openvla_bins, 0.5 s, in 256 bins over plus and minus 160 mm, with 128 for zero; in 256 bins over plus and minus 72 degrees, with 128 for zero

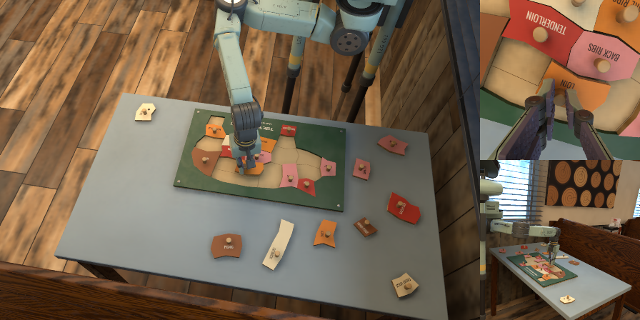R 14 15 1178, 0 51 86, 98 -17 10, 12. Base. Camera 1069, 0 -51 -86

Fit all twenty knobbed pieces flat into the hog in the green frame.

128 130 136 128 128 127 16 128 128 128
